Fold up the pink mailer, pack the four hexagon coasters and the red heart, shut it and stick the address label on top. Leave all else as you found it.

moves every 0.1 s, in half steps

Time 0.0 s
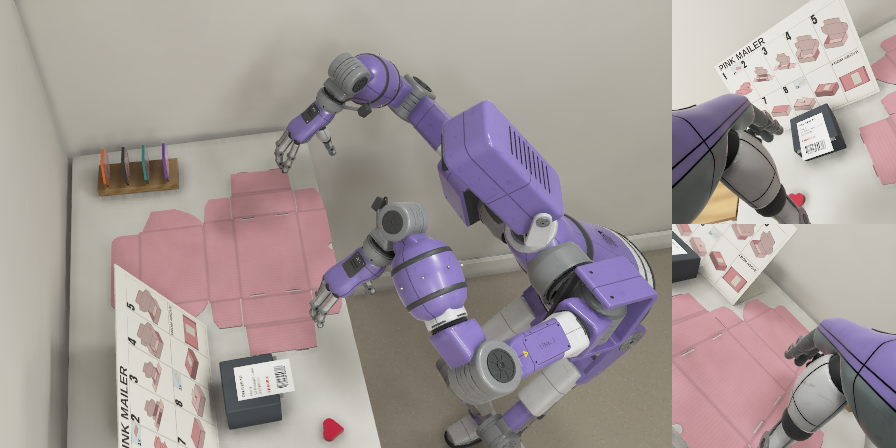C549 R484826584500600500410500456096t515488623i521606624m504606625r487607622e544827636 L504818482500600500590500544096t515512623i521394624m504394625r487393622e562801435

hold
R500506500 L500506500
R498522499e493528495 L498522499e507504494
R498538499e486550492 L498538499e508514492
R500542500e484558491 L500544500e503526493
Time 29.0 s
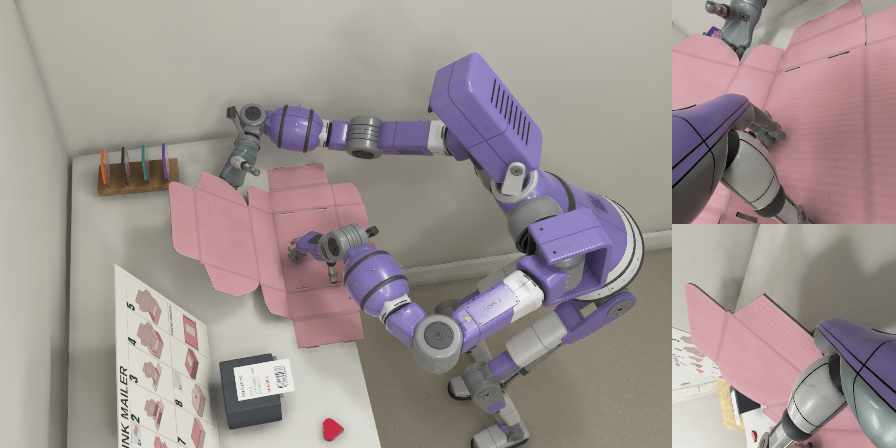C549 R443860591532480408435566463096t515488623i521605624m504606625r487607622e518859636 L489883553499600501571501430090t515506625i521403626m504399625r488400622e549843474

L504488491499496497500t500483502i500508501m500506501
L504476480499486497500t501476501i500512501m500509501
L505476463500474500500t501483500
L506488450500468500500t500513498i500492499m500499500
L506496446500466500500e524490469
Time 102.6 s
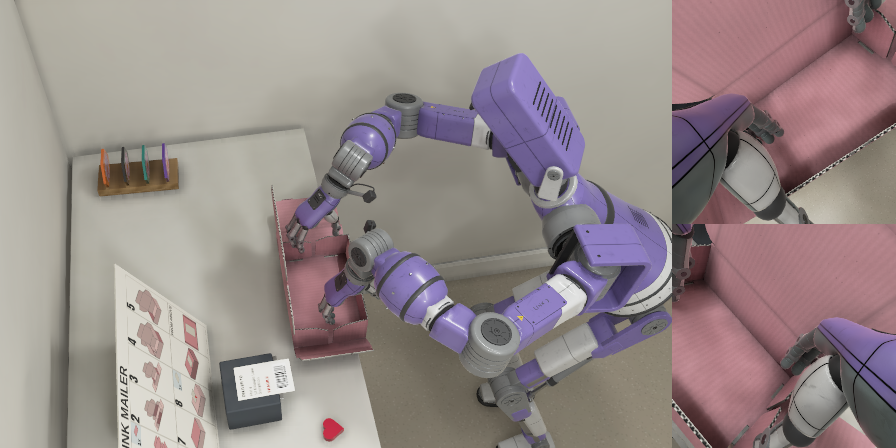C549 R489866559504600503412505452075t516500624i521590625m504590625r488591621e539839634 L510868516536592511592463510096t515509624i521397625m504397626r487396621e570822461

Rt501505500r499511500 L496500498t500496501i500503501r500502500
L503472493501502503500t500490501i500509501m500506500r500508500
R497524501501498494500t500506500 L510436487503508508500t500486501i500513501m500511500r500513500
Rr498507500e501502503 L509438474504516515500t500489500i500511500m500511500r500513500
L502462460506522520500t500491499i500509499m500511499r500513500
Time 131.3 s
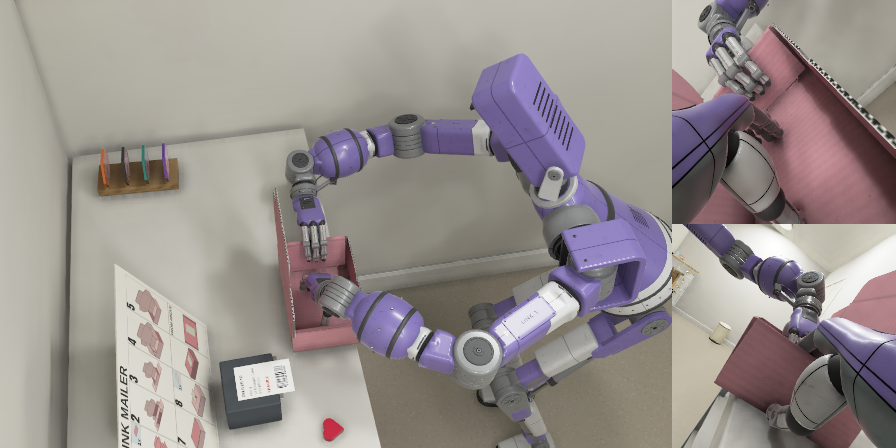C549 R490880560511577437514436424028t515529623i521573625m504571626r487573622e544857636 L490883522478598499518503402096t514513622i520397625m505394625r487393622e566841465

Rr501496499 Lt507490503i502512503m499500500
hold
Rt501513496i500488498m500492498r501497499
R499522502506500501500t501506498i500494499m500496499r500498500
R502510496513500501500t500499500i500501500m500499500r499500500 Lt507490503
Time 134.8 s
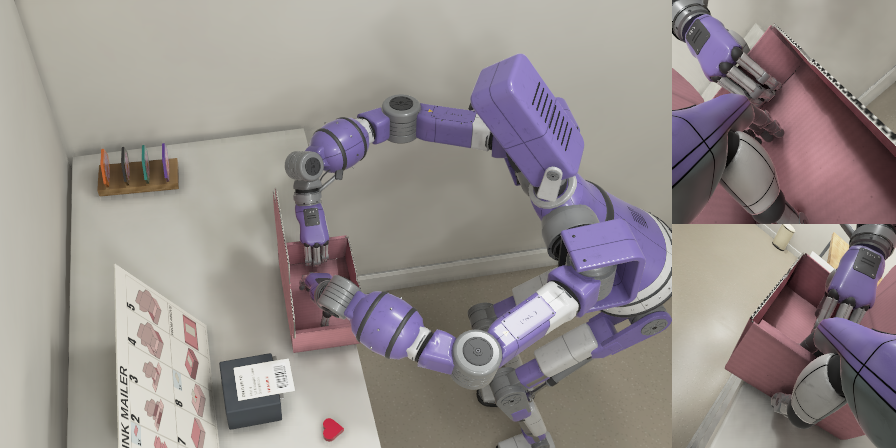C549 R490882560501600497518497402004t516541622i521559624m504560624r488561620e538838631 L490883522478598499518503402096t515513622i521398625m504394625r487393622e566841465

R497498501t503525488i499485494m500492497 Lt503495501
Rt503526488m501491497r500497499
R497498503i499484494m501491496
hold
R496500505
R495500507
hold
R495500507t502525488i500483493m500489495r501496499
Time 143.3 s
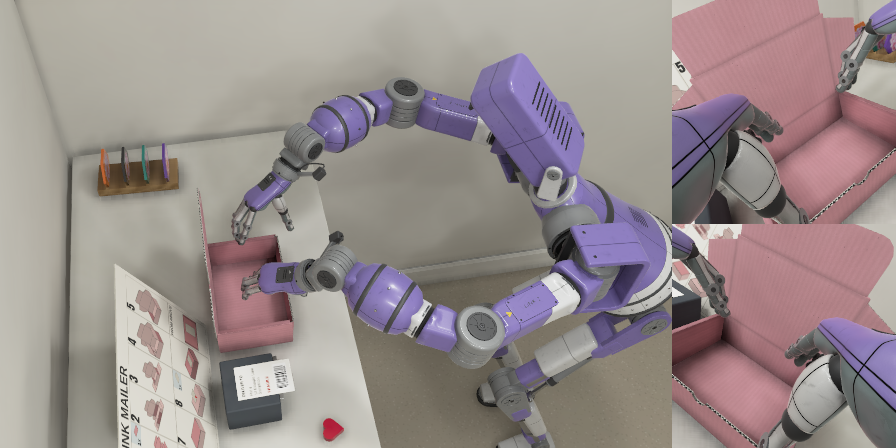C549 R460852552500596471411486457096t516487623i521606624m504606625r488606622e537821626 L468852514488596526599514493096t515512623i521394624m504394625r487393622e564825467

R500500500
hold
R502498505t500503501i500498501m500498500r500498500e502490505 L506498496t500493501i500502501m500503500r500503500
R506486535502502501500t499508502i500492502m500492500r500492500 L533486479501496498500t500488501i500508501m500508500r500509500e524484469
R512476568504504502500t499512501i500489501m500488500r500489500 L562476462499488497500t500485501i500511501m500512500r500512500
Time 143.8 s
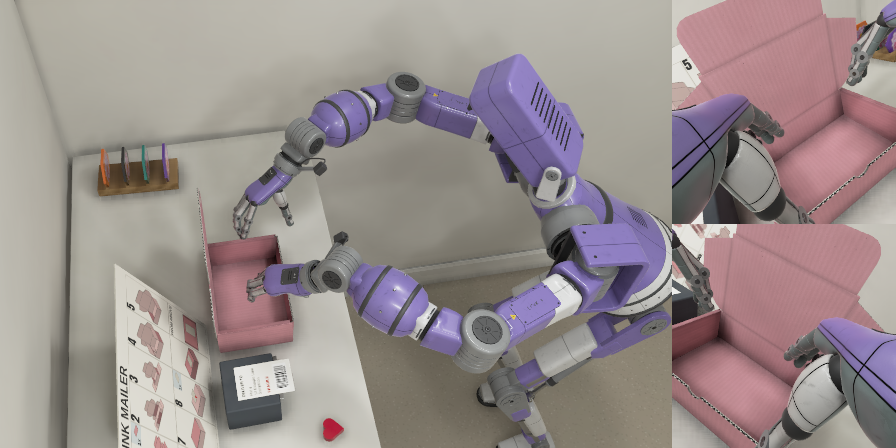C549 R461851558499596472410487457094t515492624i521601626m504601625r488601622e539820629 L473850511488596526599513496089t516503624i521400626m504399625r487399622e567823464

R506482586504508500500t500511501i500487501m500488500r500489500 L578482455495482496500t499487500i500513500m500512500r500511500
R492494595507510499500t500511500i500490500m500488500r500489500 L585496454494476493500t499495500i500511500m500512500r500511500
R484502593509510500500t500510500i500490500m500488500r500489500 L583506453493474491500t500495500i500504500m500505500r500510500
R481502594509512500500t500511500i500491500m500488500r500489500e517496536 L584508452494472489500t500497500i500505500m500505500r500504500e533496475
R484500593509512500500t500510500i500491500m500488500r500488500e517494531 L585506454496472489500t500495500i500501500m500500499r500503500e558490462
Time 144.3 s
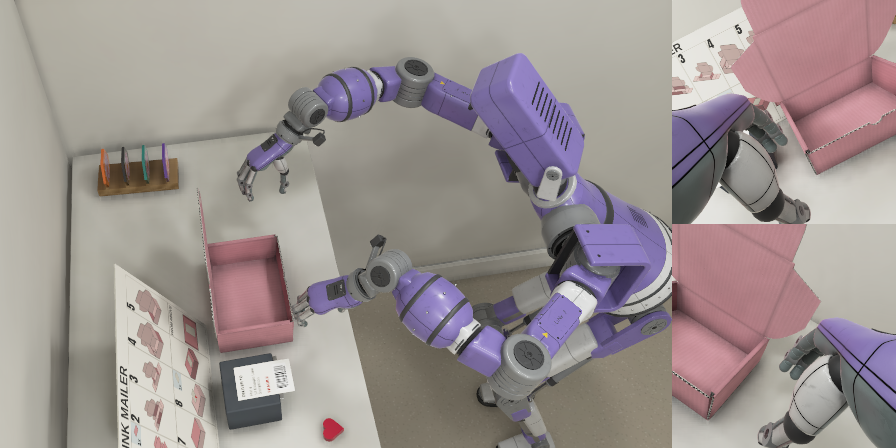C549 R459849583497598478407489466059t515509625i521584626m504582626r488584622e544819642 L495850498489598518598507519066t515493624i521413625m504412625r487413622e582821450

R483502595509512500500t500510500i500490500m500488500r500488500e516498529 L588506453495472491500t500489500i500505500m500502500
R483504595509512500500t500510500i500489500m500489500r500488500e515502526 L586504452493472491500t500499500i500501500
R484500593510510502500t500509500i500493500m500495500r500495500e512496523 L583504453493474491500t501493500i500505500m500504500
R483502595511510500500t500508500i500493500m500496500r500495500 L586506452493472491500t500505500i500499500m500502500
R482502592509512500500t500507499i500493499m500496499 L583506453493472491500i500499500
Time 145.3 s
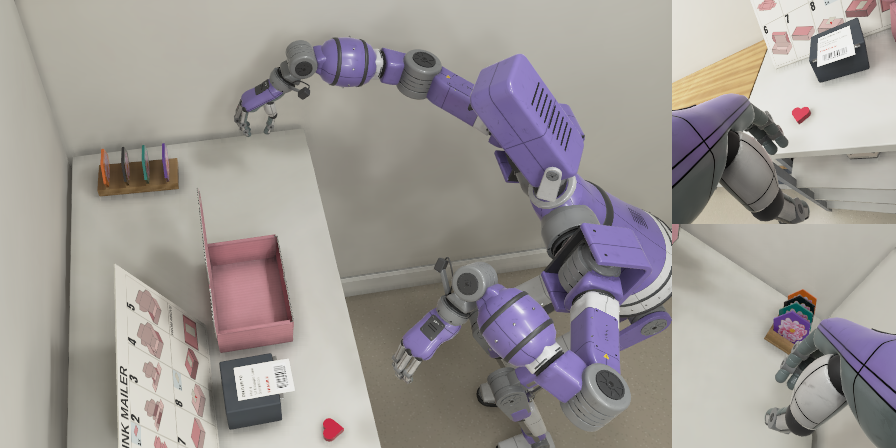C549 R450851636494600495401493485030t515524625i521569626m504569625r488570622e549820651 L542853471497600503576500565062t515491624i521415625m504415625r487414622e614822435

R483502584510510502500 L577506457494474489500
R490498552506506501500 L547502472496484494500
L517500490499494497500
hold
hold
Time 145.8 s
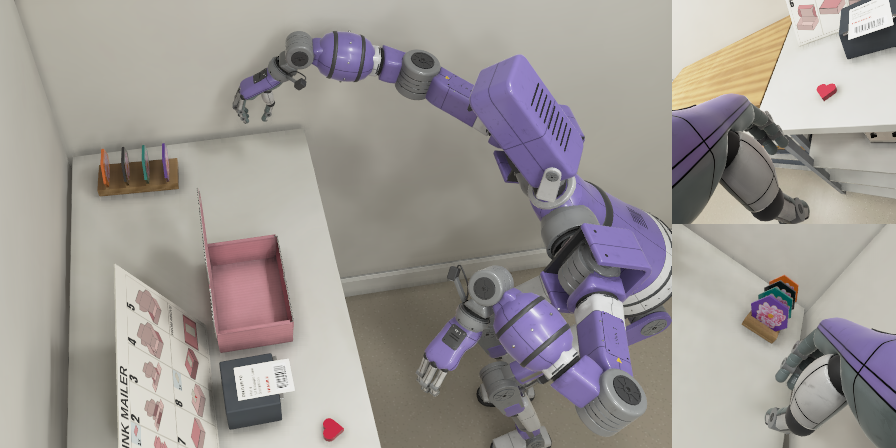C549 R449851645493600499401493489030t515524625i521569626m504569625r488570622e548819649 L551853467501600501569498572062t515491624i521415625m504415625r487414622e621825434

B501500500
R500500500 B508500501
B519501501
L494502498 B533503501
B545504502
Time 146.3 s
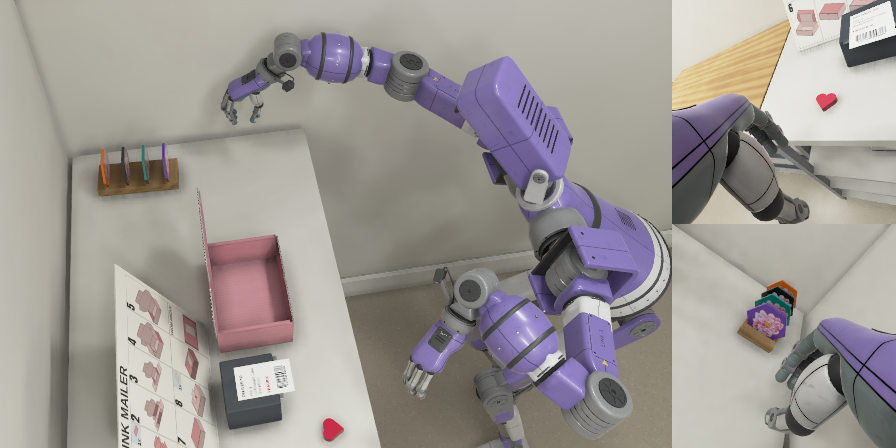C549 R439850642493600499401493488030t515524625i521569626m504569625r488570622e540819647 L541853464501600501569499573062t515491624i521415625m504415625r487414622e614825432

B554505503
R498502499 B560505503
B561505503
B560505503
B554505503
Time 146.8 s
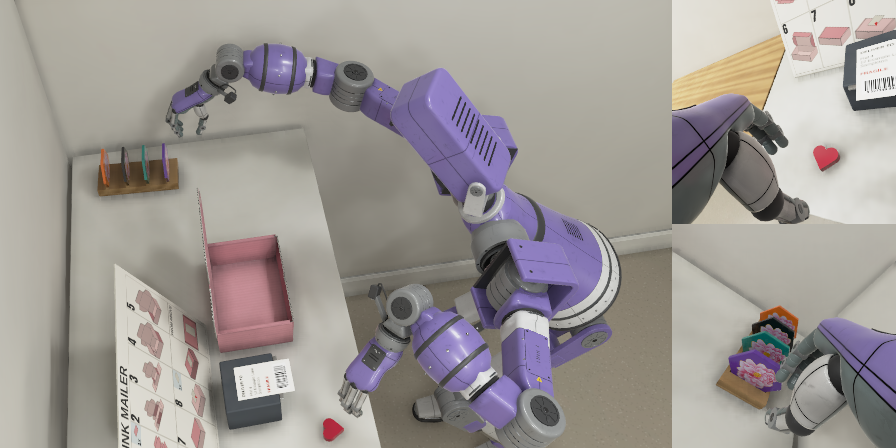C549 R406851631494600499401494487030t515524625i521569626m504569625r488570622e508819638 L510853454501600501568498573062t515491624i521415625m504415625r487414622e584825424

B546504502
B536503502
B524502501
hold
hold
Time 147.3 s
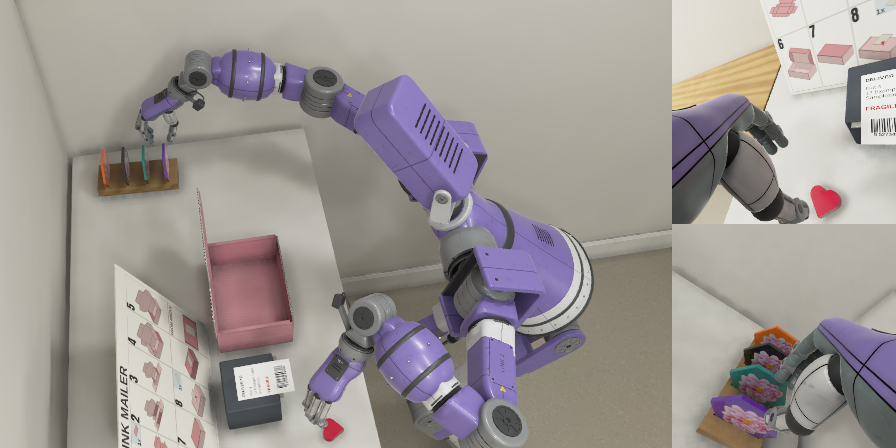C549 R392851627494600499401494487030t515524625i521570626m504569625r488570622e491819633 L497854450501600502568498574062t515491624i521415625m504415625r487414622e568825419

hold
hold
hold
hold
hold
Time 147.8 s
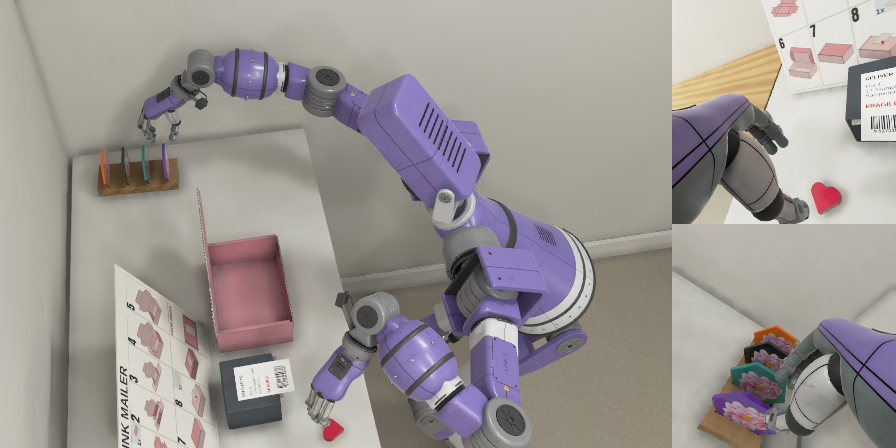C549 R393851627493600499401493487030t515524625i521569626m504569625r488570622e492819633 L498853450501600501568498574062t515491624i521415625m504415625r487414622e569825419

R497522497
R494546493500498500500
R495550496
R498544499
R501540498
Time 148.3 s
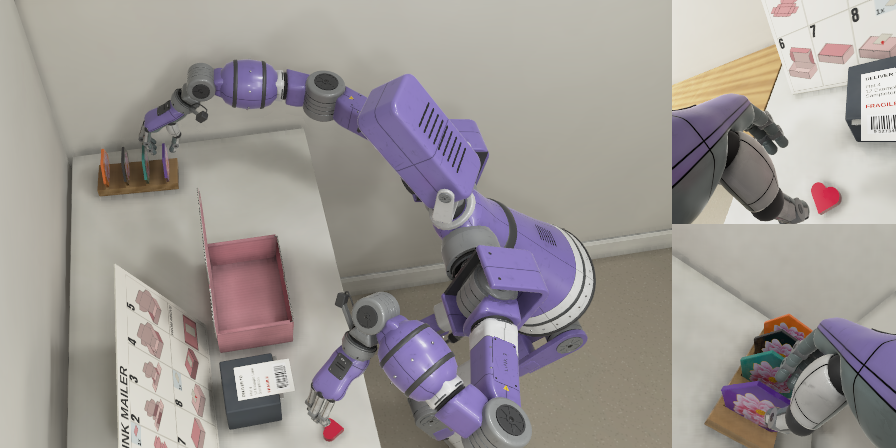C549 R392862626493600499401493486030t515524625i521569626m504569625r488570622e492823634 L498853450501600501568498574062t515491624i521415625m504415625r487414622e569825419

R501538498
R500524500
hold
hold
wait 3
R501498503
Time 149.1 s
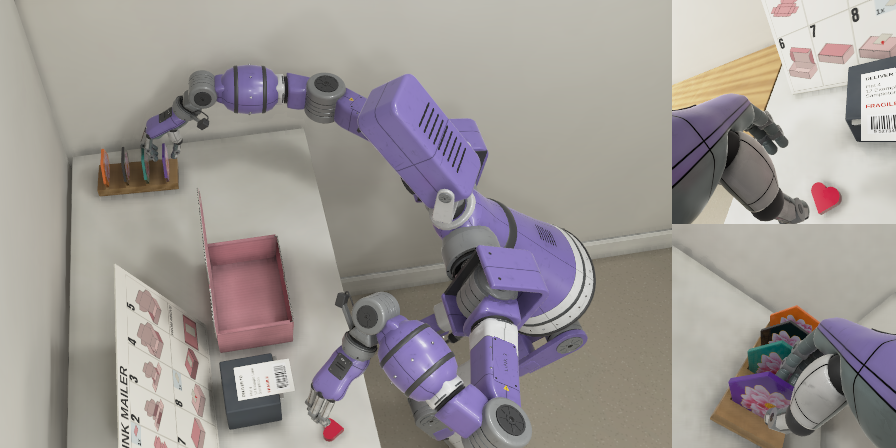C549 R392866626493600499401493486030t515524625i521569626m504569625r488570622e492826635 L498853450501600501568498574062t515491624i521415625m504415625r487414622e569825419

hold
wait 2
Rt500506500i500493500m500495501r500495500
Rm500495501
Rt500506500i500493500m500495500r500494500
Rt500505499i500493499m500494499r500494500
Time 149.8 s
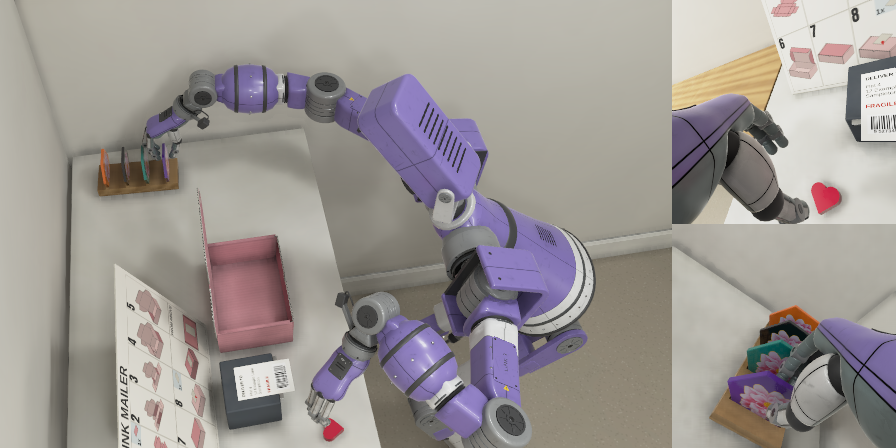C549 R392865626493600499401493486019t515530625i521563626m504565626r488565622e493826635 L498853450501600501568498574062t515491624i521415625m504415625r487414622e569825419

Rt500505500i500493500m500494500r500494500
Ri500494500m500495500r500494500
Rt500503500i500494500m500495500r500494500
Rt500505500i500493500m500494500r500494500
Rt500505500m500494500r500494500
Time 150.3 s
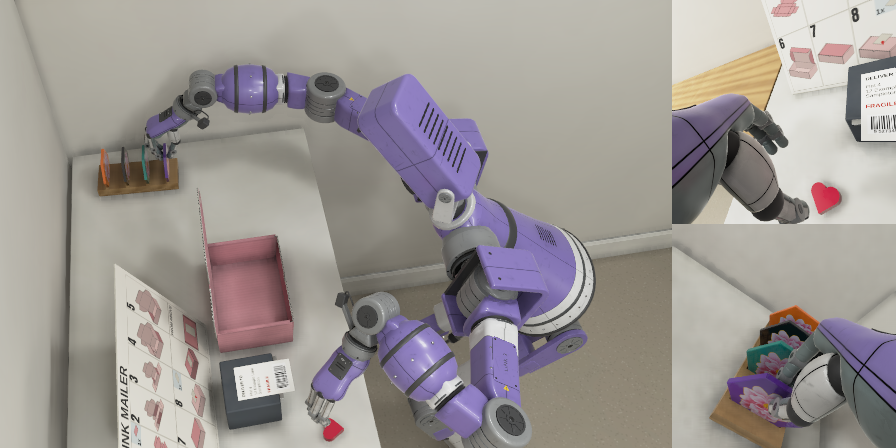C549 R392865626493600499401493486006t515535625i521555626m504556626r488556622e493826635 L498853450501600501568498574062t515491624i521415625m504415625r487414622e569825419

Rt500500499i500499499m500494500
Rt501509497i499494497m500499498r500498499
Rt502523491i499487495m500496497r500496498
Rt504534484i498481491m500493495r500495498
Rt504535482i498479490m500491495r501495498
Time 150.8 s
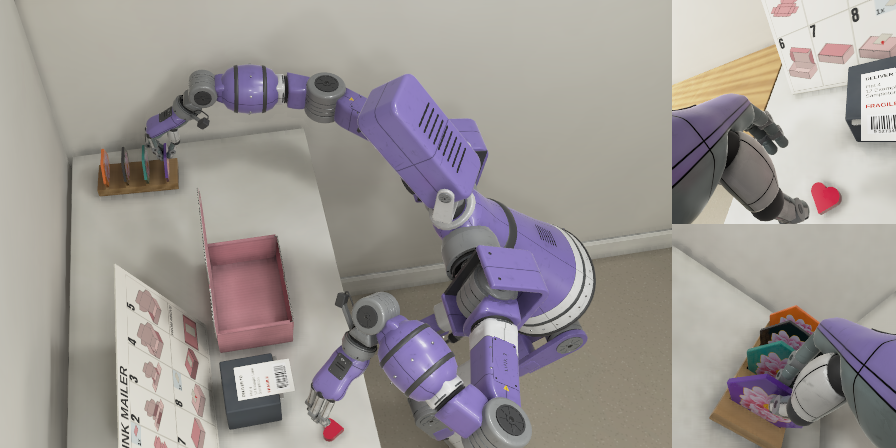C549 R392866626493600499401493486002t515536624i522552626m504553625r487553622e492826635 L498853450501600501568498574062t515491624i521415625m504415625r487414622e569825419

R504500500t504535483i497478490r501494497
R511500500i496479490
R521500502
R530500506i497478489m502492496r501495498
R540500509
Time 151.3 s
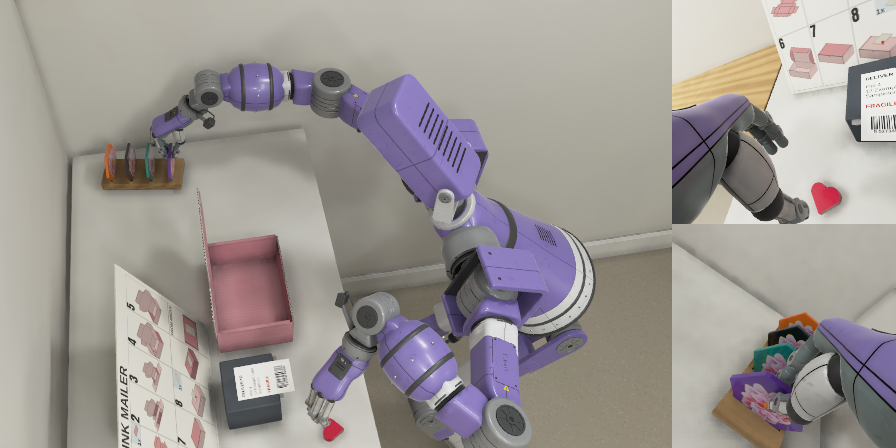C549 R396865627493600499401493486001t516537624i522553626m503552624r488551621e497826641 L498853450501600501568498574062t515491624i521415625m504415625r487414622e569825419

R549500508i497476488r500498499e544494550
R555500509
R558500508
R558502508
R557502509
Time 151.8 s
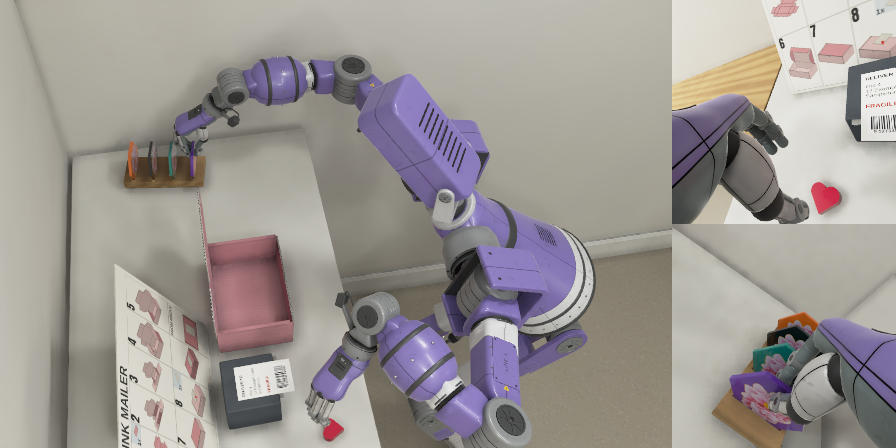C549 R411865629493600499401493486001t516537624i522553626m505553625r487551621e509826653 L498853450501600501568498574062t515491624i521415625m504415625r487414622e569825419

R559502510
R557502509
R547502507
R539502506
R528502506
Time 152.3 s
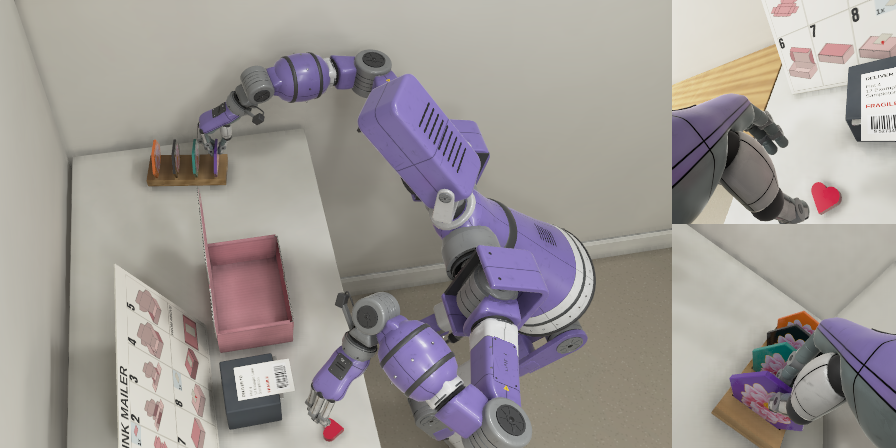C549 R424865631493600499401493486001t516537624i522553626m505553625r487551621e521828661 L498853450501600501568498574062t515491624i521415625m504415625r487414622e569825419

R520502504
R510500502t502533483m500493497r501497499
R502500501
R498502499
R498502499
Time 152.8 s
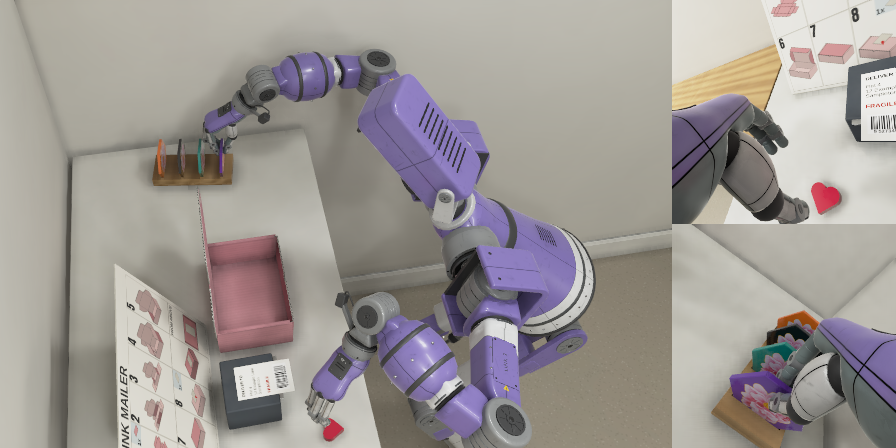C549 R427865631493600499401493486001t516537624i522553626m505553625r488551621e523829662 L498853450501600501568498574062t515491624i521415625m504415625r487414622e569825419

hold
hold
R500484500
R500464500
R500450500
R500442500
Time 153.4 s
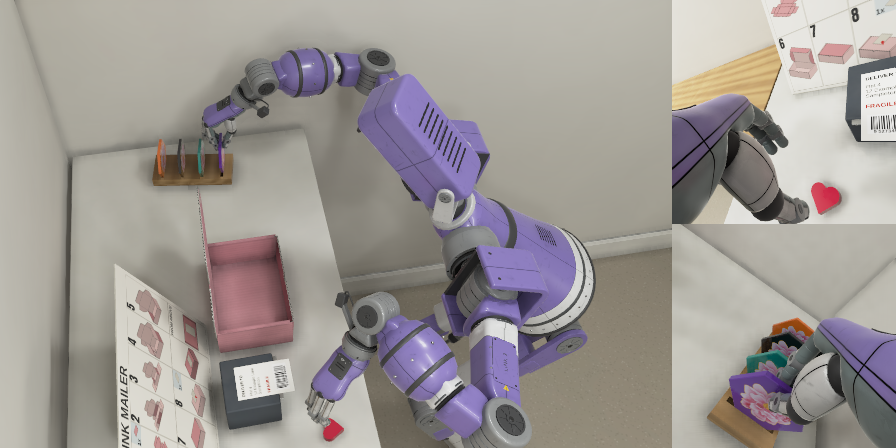C549 R427859631493600499401493486001t516537624i522553626m505553625r488552621e522828662 L498853450501600501568498574062t515491624i521415625m504415625r487414622e569825419

R499422497e490472489
R501408487499500502500t501534483i497475488e483470488
R512422457500500504500e487480490
R520454424499498506500e492484492
R524478406498498510500
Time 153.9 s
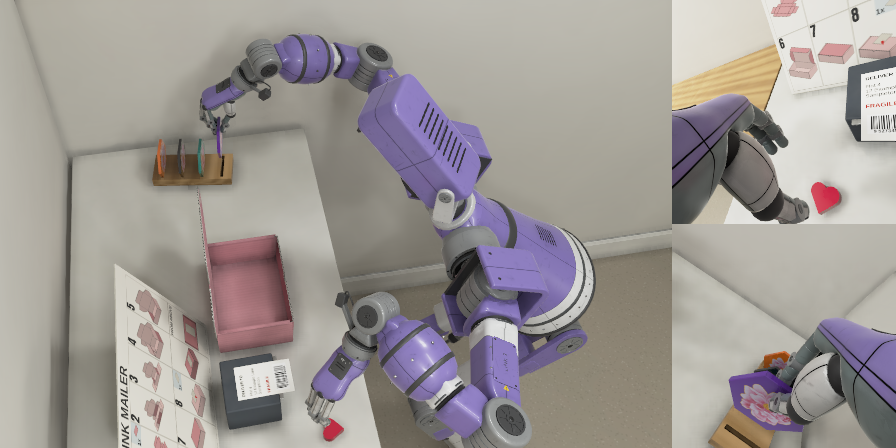C549 R429840622490600499402490485001t516537624i522553626m505553625r488552622e519822659 L498853450501600501568498574062t515491624i521415625m504415625r487414622e569825419

R527492398498498510500
R528500396498498510500
R528502396498498510500
R527504392497498512500
R526506394497498512500e467486475
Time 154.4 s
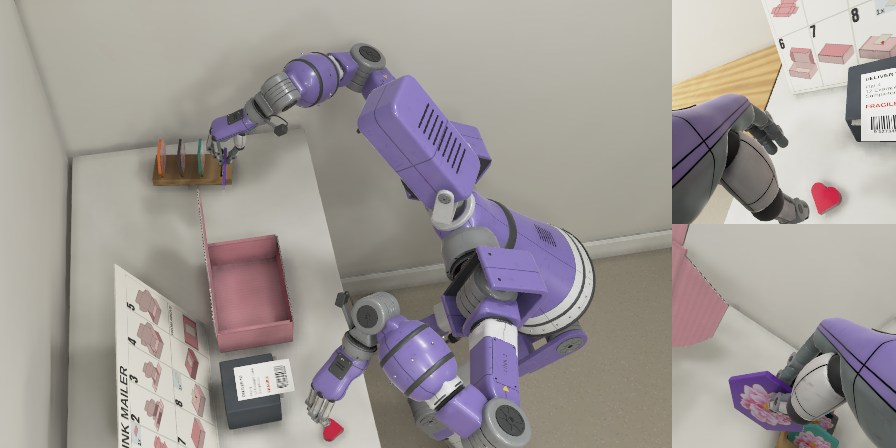C549 R435840594480598497403479484001t516537624i522553626m505553625r488552622e514820656 L498853450501600501568498574062t515491624i521415625m504415625r487414622e569825419

R526508396496498514500e465480470
R526508396496498514500
R525508397496498514500
R526510396496498514500
R526510394495498515500e446482433
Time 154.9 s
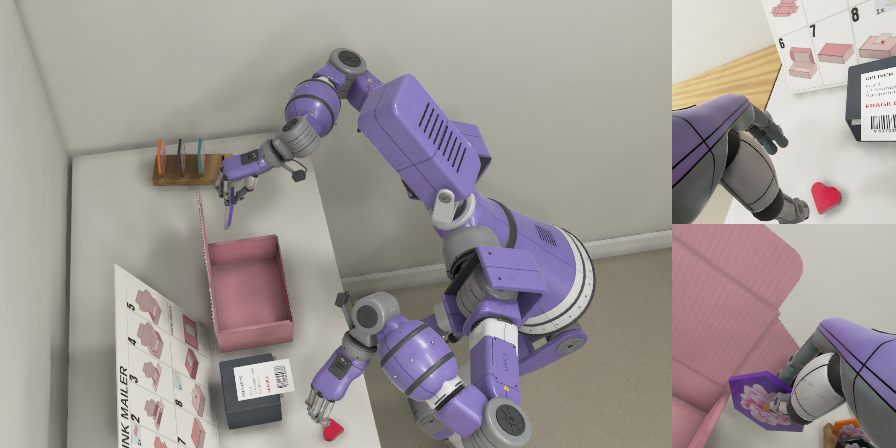C549 R442842565467594494407466484001t516537624i522553626m505553625r488552622e502815644 L498853450501600501568498574062t515491624i521415625m504415625r487414622e569825419

R526508394495498515500e447480422
R526510396498498514500e447484416
R524514395498498514500e449488406
R520520404496498514500e457498407
R517536416497498512500e464510412
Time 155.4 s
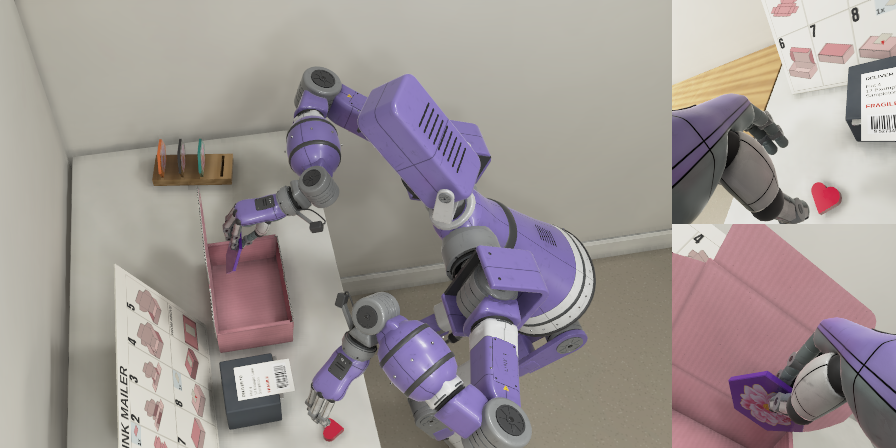C549 R447845536454588491413453483001t516537624i522553626m505553625r488552622e487812621 L498853450501600501568498574062t515491624i521415625m504415625r487414622e569825419

R505562448499500508500e472528438
R491582481e481546474
R489582495e485544489
R492564499
R494548499t501533483i497474487m500494497r501496498
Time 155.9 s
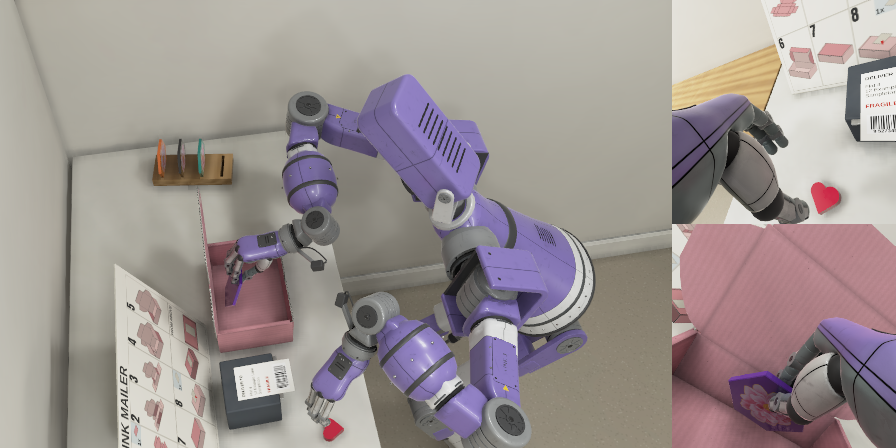C549 R446864529451587491415450484001t516537624i522553626m505553625r488552622e482822612 L498853450501600501568498574062t515491624i521415625m504415625r487414622e569825419

R496532500
R497518501
hold
R500502500
hold
R500502500t500526489i498480491m500495498r500498499
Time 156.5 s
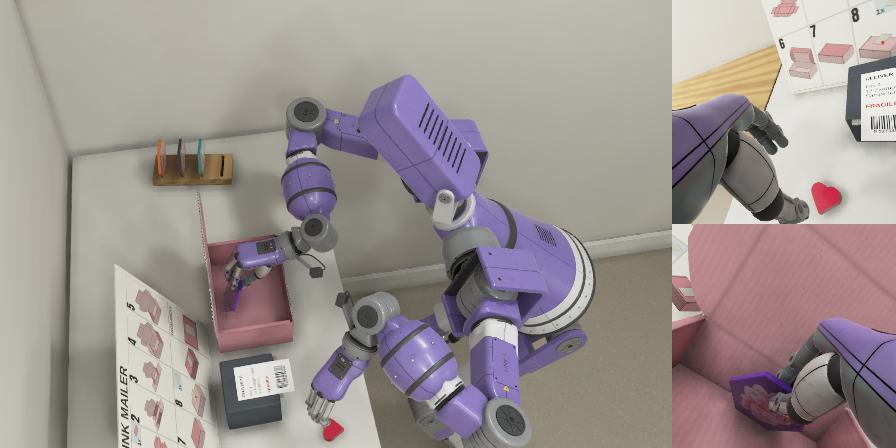C549 R446868529451587490415450484001t516537624i521553626m504553625r488552621e482824611 L498853450501600501568498574062t515491624i521415625m504415625r487414622e569825419

R500504500501500498500t500509497i499493497m500498499r500499500
R500508500502500496500t500499500i500501500m500501500r500501500
R502512501501500492500t500499500r500501500
R502516501501500487500t500499500i500502500m500502500r500502500
R504518502503500484500t500499499i500502500m500503500r500503500
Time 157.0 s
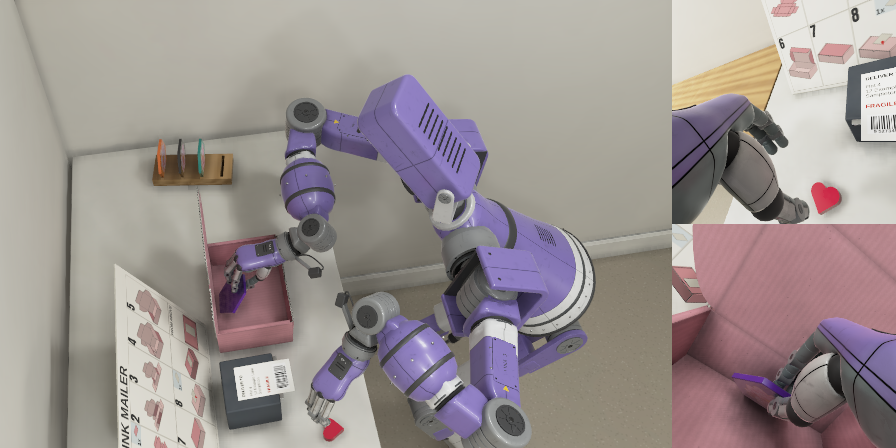C549 R446871529457590492412457483007t515534625i521555626m504555625r488553622e482825612 L498853450501600501568498574062t515491624i521415625m504415625r487414622e569825419

R504522502505500483500t500496499i500507499m500506500r500507500e500496500
R506526501503500482500t500491499i500514499m500513500r500508499e500496500
R509528500503500484500t500485499i499518498m500514499r500512500
R512530503504500486500t500480499i500521498m500519500r500515500
R515526505503500488500t500486500i500513499m500514500r500518501
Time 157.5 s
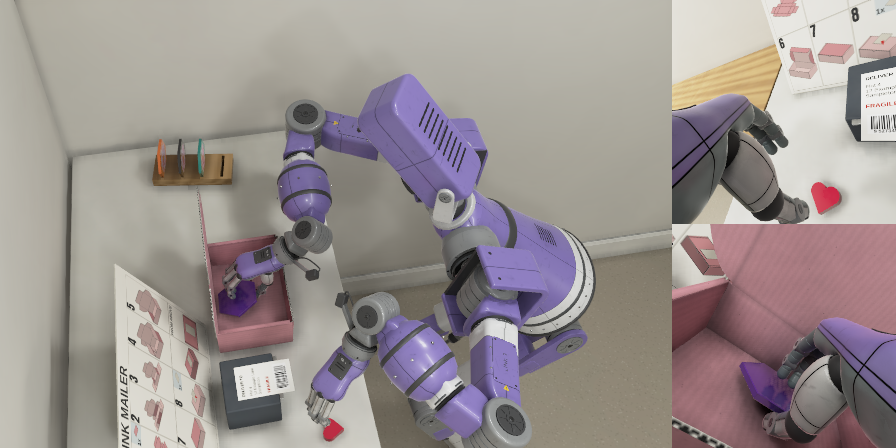C549 R449879529471596495406471482045t515516624i521577624m504574625r488569621e482826611 L498853450501600501568498574062t515491624i521415625m504415625r487414622e569824419

R518516503501500492500t500493501i500506501m500509501r500512500
R520506504501500494500t500499501i500500501r500507500
R518504503
R512496503502500496500
R503460503502500490500t499496500
